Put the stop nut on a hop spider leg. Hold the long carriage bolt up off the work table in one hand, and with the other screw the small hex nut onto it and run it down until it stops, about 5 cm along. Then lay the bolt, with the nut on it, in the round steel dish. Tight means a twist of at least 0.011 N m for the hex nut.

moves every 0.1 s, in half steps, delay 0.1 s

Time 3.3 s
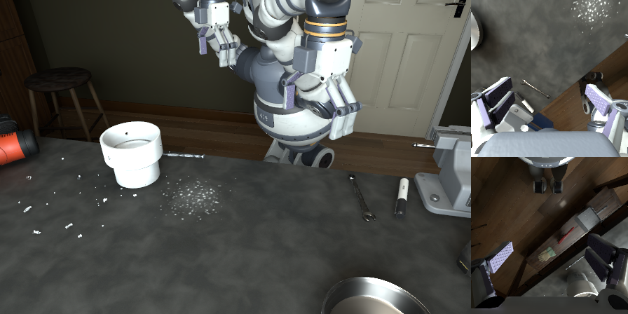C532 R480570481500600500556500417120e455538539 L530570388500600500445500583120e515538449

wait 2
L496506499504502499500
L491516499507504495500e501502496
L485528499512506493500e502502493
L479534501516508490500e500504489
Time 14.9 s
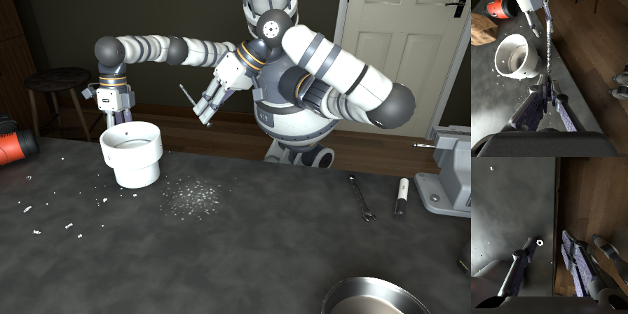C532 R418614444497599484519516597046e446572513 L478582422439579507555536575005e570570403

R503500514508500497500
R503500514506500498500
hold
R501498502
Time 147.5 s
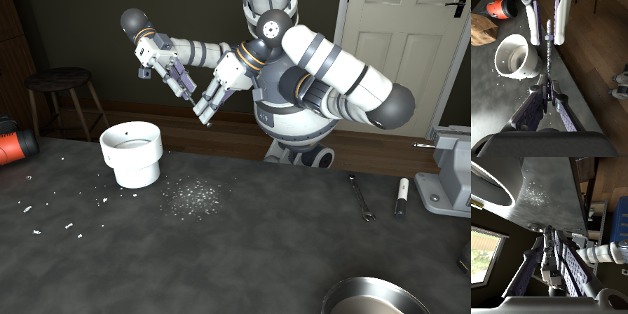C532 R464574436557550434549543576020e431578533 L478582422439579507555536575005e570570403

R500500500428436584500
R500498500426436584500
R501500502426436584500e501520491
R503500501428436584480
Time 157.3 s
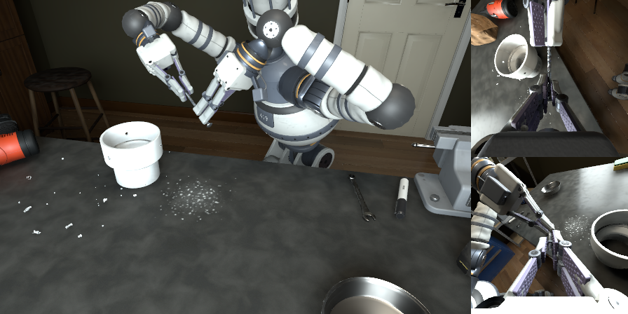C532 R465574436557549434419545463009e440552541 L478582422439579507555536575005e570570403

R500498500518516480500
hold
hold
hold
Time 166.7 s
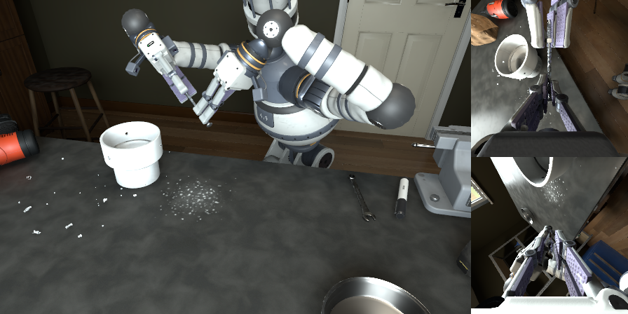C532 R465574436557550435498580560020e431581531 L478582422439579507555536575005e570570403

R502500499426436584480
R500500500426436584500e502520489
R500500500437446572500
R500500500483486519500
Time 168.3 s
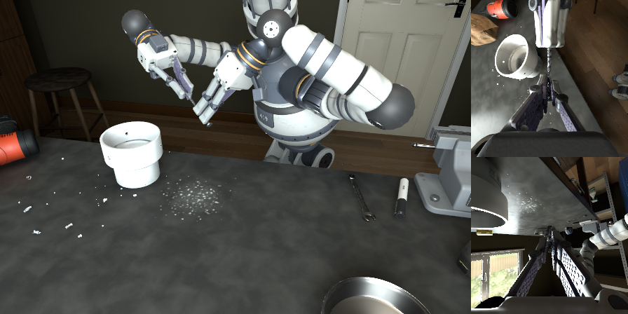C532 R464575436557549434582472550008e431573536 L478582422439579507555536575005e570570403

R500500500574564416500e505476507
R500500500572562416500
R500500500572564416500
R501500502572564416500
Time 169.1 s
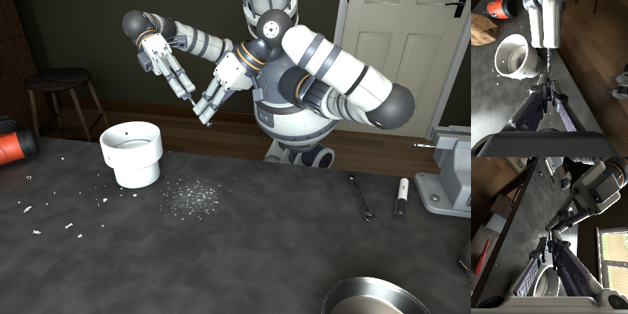C532 R465575436557550435488426434008e435561540 L478582422439579507555536575005e570570403

R502498499572564416500
R500498500572564416500
R500500500572562418500e518470502
R500500500572562418500
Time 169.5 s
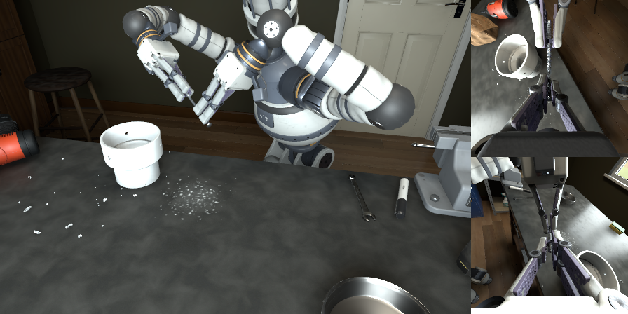C532 R465574436557549434434479428008e437556541 L478582422439579507555536575005e570570403

R500500500572564418512
R501500497574564416500e524470496
R501498497569560421500
R500498500545538449500
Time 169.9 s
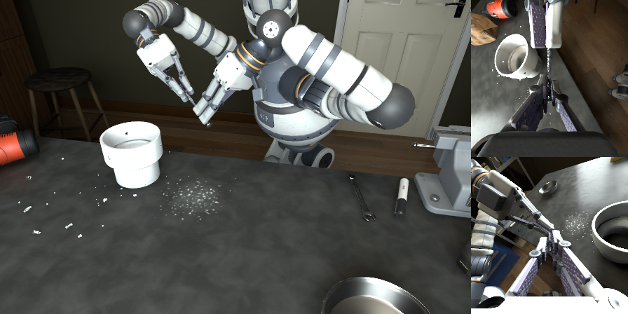C532 R465574436557549434420552470008e441550541 L478582422439579507555536575005e570570403

R500500500518516480500
hold
hold
hold
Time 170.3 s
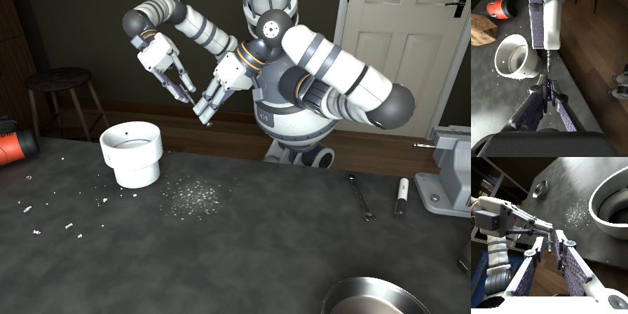C532 R465574436557550434427567487020e444548540 L478582422439579507556536575005e570570403

hold
hold
R501500502472476534500
R501500502445452565500e478524504
R501500502430438581500
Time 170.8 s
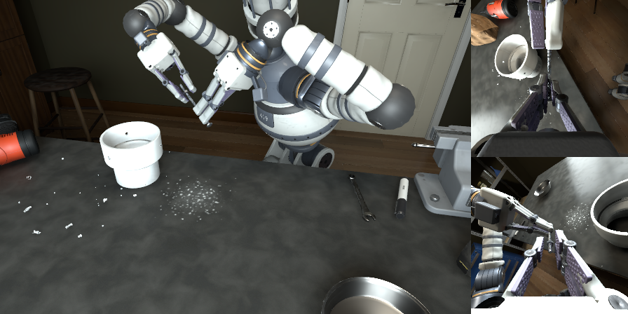C532 R465574436556550434418546465020e442550541 L478582422439579507555536575005e570570403

R500500500428436584500
R500500500428436584500
R500500500428436584500
R498502501428436582500e477540496
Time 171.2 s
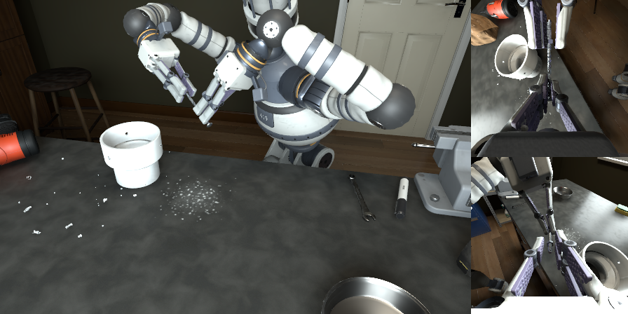C532 R465574436556550434433481428020e439554541 L478582422439579507555536575005e570570403

R498502501428436582500
R497502499426436584500
R499500498428438584500
R499500498428438584500
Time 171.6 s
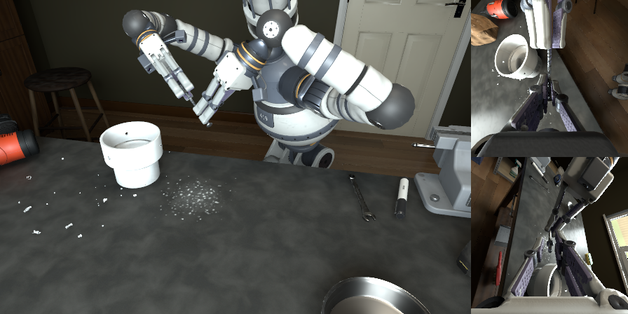C532 R465575436557550434504419442020e434562539 L478582422439579507555536575005e570570403

R500500500428436584500e488536490
R500500500428436584500
R499500498428436584500
R499500498428438584500
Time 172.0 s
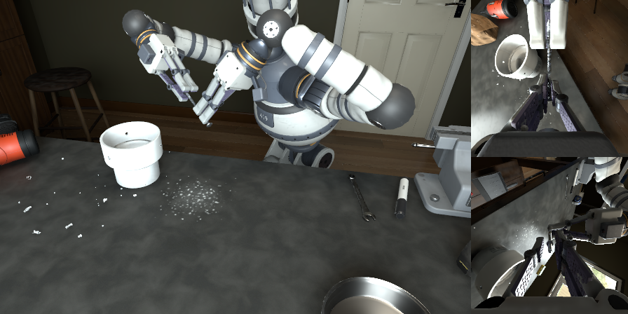C532 R465574436557550434567426501020e432569537 L478582422439579507555536575005e570570403

R500500500428436584500
R500498500428436584500e495530485
R499500498428436584500
R501500497428436584500
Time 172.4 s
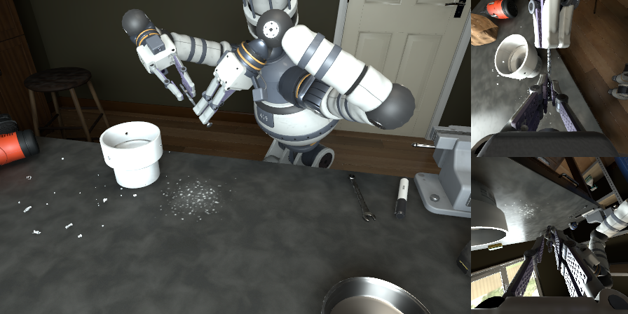C532 R464574436557550435580488559020e431574535 L478582422439579507555536575005e570570403

R502498499428436584500
R503500501428436584500e500524487
R500500500428438582500
R500500500426436584500
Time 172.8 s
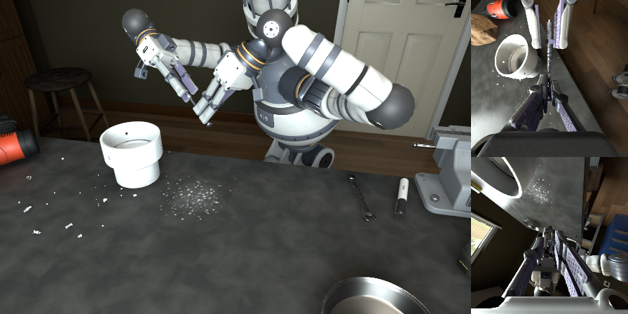C532 R465574436557550435541551575020e431577533 L478582422439579507555536575005e570570403

R500500500428436584500e502522489
R503500501428436584500
R502500499428438582480
R502502499426436584500e502520489
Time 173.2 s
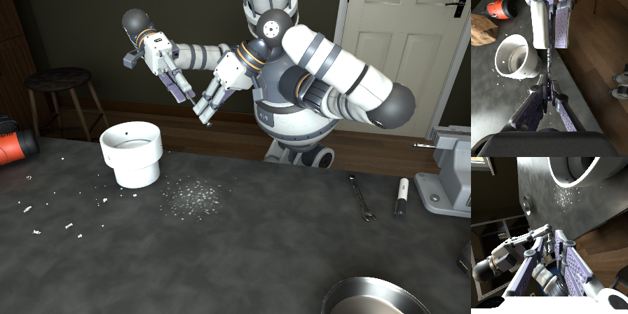C532 R465574436557550434463587533020e432582530 L478582422439579507555536575005e570570403

R500500500438444574500
R500500500483486519500
R500498500536532459500e499492504
R500500500566558423500
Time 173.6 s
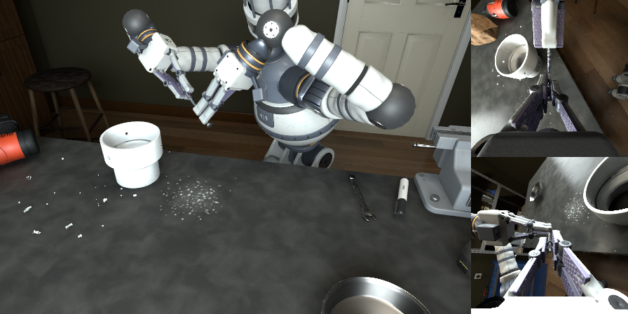C532 R465574436557550434440579508009e432584529 L478582422439579507555536575005e570570403

R499500498572562416500
R499500498572564416500e498482511
R500500500574564416500
R500500500572564416500
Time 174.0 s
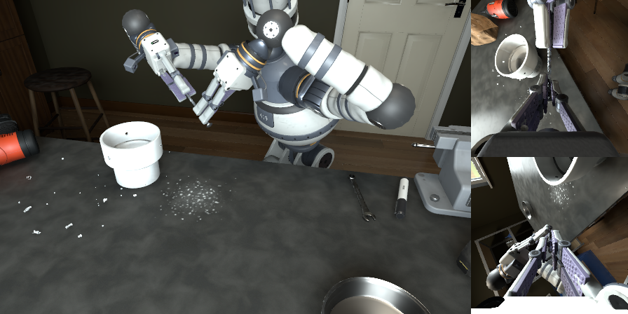C532 R465574436557550434514573567008e431580532 L478582422439579507555536575005e570570403

R498500501572564416500e498480513
R498502501574562416500
R500502500574564416500
R500500500574564416500e502478510
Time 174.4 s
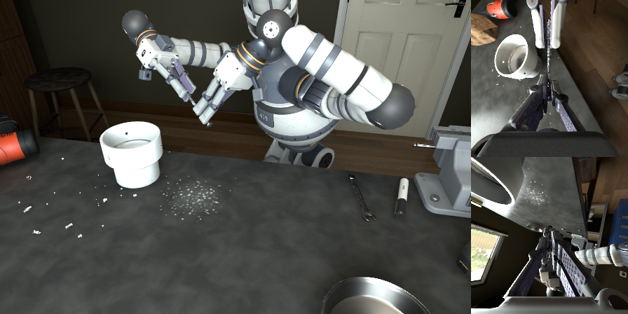C532 R465575436557549434572509569008e431575534 L478582422439579507555536575005e570570403

R500500500572562418500
R500500500572562418500
R500502500572562416500
R501500502574564416500e505474513
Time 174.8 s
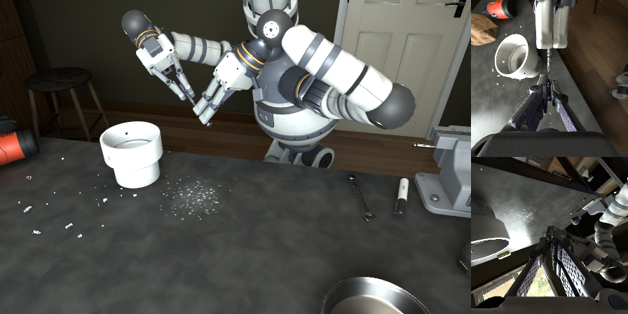C532 R465575436557550435579446528008e432572536 L478582422439579507555536575005e570570403

R501500502572564418500
R502500499572564418500
R502500499572564416500e508474510
R500500500572564416500
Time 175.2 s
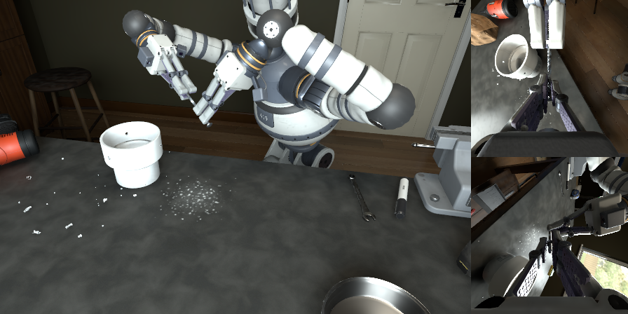C532 R465575436557550434525414456008e433565539 L478582422439579507555536575005e570570403

R500500500572564416500
R502500499574564416500
R502498499572564416500
R502498499574564416500e517470505
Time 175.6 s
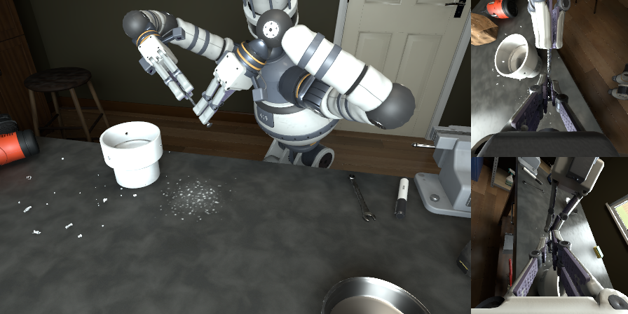C532 R465575436557549434455452425008e436558540 L478582422439579507555536575005e570570403

R500498500574564416500
R500500500572562418500
R502500499572564416512
R502498499572564418500e522470501
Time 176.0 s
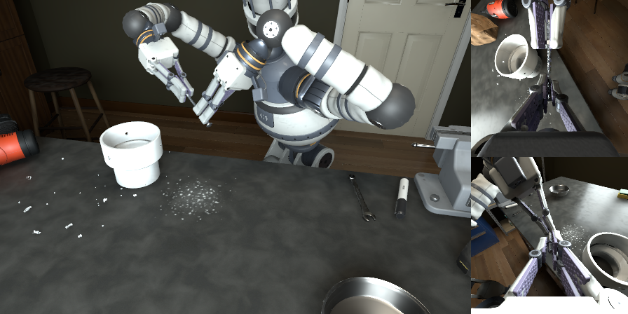C532 R465575436557549435420517443008e439554540 L478582422439579507555536575005e570570403

R500498500568560424500
R499500498545540449500
R499500498520516478500
R500500500
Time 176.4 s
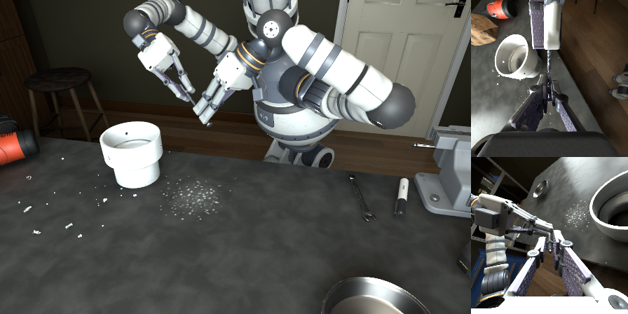C532 R465574436557550434427567487020e443548540 L478582422439579507555536575005e570570403

R500500500500500500500
hold
hold
hold
R501500502472476534500
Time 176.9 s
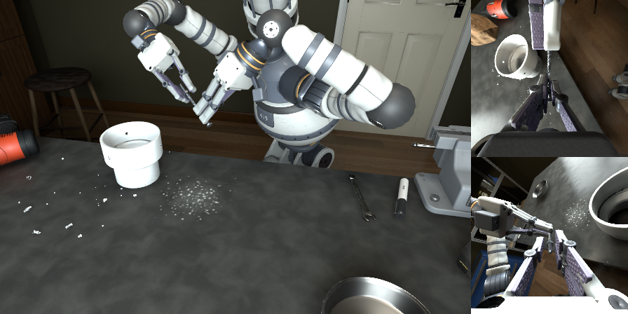C532 R465574436557550434427567488020e443548540 L478582422439579507555536575005e570570403

R501500502445452565500
R499502503430438581500
R498502501428436584500e475536501
R500502500428436584500
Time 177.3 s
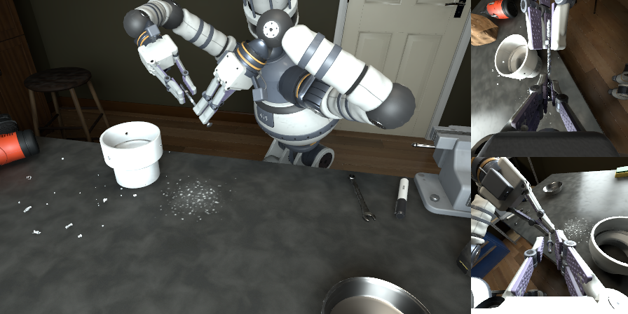C532 R465574436557550434419520445020e440551541 L478582422439579507555536575005e570570403

R500502500428436584500
R500500500428438584500
R498500501426436584500e481536494
R500500500428436582500
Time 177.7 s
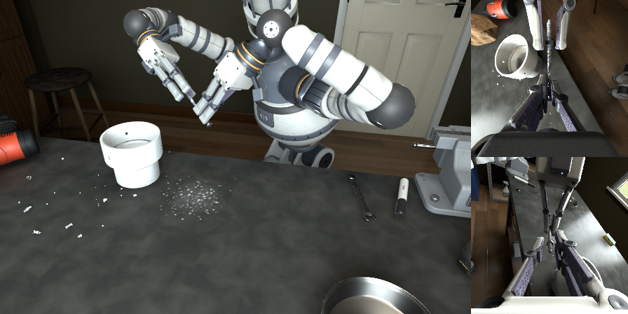C532 R465575436556550434469439427020e435560540 L478582422439579507555536575005e570570403

R499502498430438581500
R499500498430438583500
R500500500428438584500e490530489
R500500500428436584500
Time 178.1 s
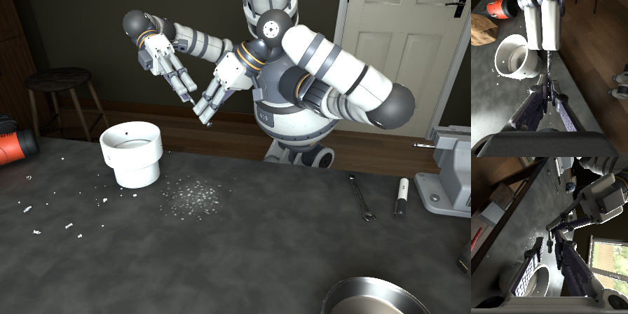C532 R465575436557550434539414468020e433566538 L478582422439579507555536575005e570570403

R499502498428436584500
R499500498428436584500e495530485
R500500500428436584500
R500498500426436584500
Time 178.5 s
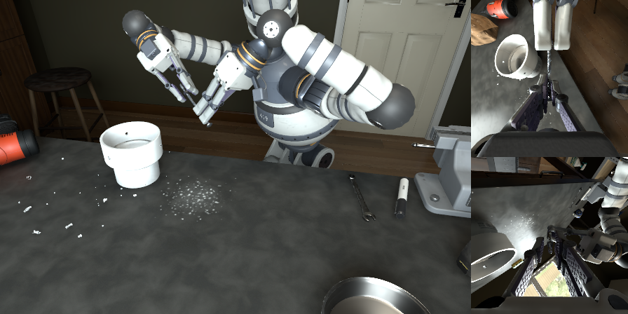C532 R465575436557550435581452533020e432572536 L478582422439579507555536575005e570570403

R502498499428436584500e497526486
R501500497428436584500
R499500498428436584500
R500496500426436584500
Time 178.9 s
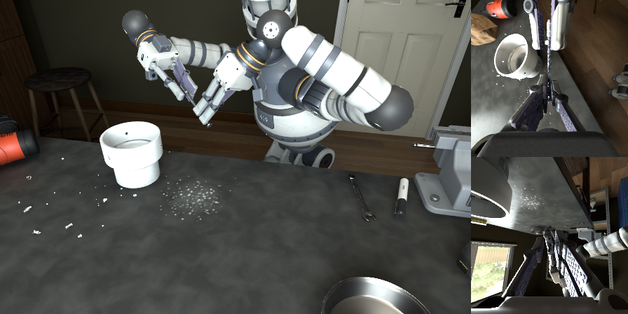C532 R465575435557550435568516572020e431576534 L478582422439579507555536575005e570571403

R503500501428438582500e500524487
R502500499428436582500
R500500500426436584500
R500504500426436584500e500520489
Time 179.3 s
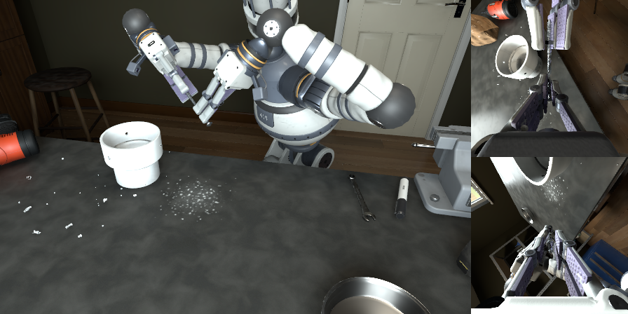C532 R465574436557550435507576564020e432580531 L478582422439579507556536575005e570569403

R503500501428438584480
R502500499428438584500e503520486
R500498500438446574500
R500500500485486518500
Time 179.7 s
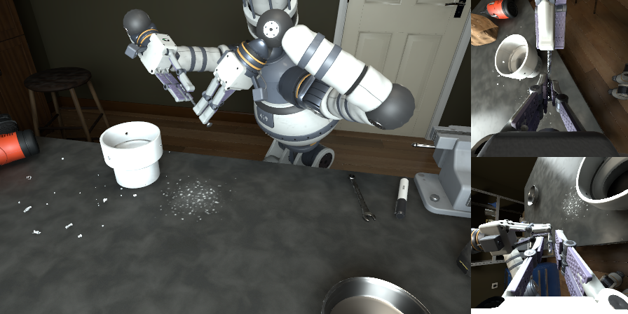C532 R465574436556550434441580510018e432583529 L478582422439579507555536575005e570570403

R500500500536530459500
R500500500564556424500e498488505
R500500500570564417500
R498500501572564416500
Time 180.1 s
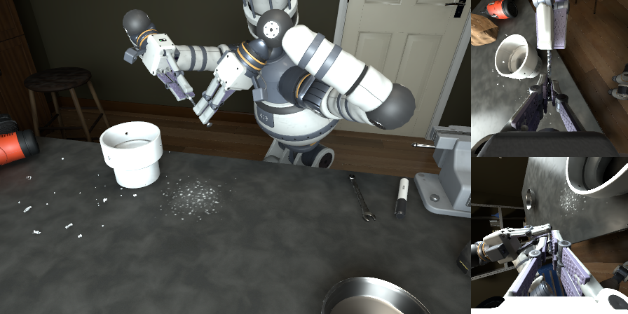C532 R465574435557550434477586545008e432582530 L478582422439579507556536575005e570570403

R498500501574564416500e499480509
R499500498574562416500
R499500498574564416500
R498500501572564418500e500478511
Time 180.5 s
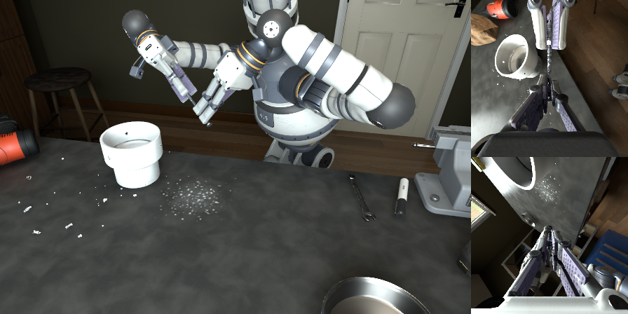C532 R465574435557550435540553575008e431579532 L478582422439579507555536575005e570570403

R499500503572564418500
R500502500574564416500
R500500500572564416500e500478513
R500500500572564416500
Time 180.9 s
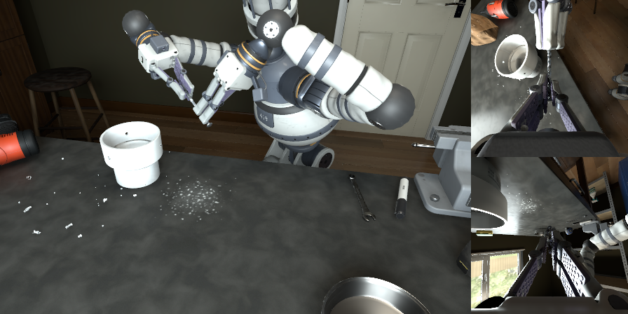C532 R465575435557550434582471549008e432573535 L478582422439579507555536575005e570570403

R501500502572562416500
R501500502572562416500
R501500502574564416500e505474509
R501500502574564416500
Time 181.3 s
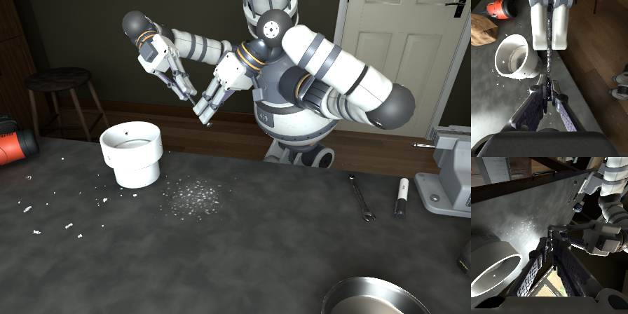C532 R465575436557550434556418486008e432568537 L478582422439579507555536575005e570570403

R500500500572564416500
R500500500572562418500
R500498500572562418500
R502498499572564418500e514470508
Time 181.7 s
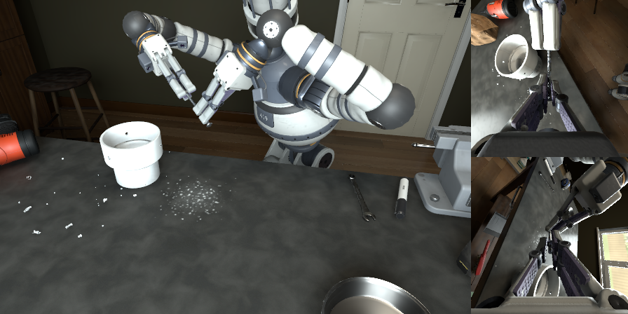C532 R465575436557550435498421438008e434564539 L478582422439579507555536575005e570570403

R501498502572564416500
R501498502572564416500
R500498500572564416500
R502498499574564418500e520468501
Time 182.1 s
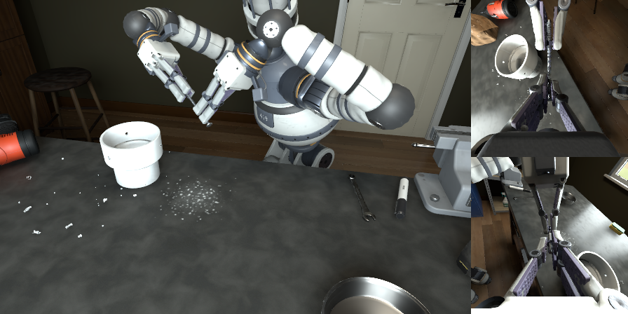C532 R465575436557549434429489430008e438555540 L478582422439579507555536575005e570570403

R500500500572562418512
R500500500574564416500
R499500498569560421500
R500498500544540450500
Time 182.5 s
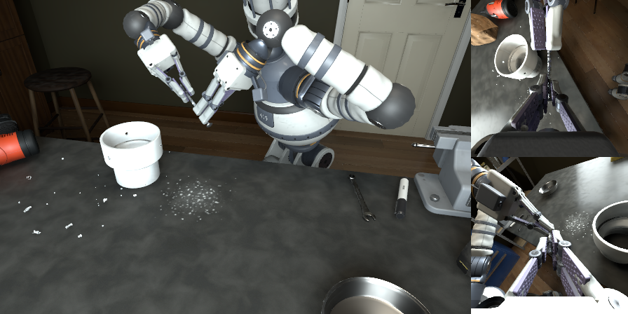C532 R465575436557550434423559477010e442550540 L478582422439579507555536575005e570570403

R500498500518516480500
hold
hold
hold
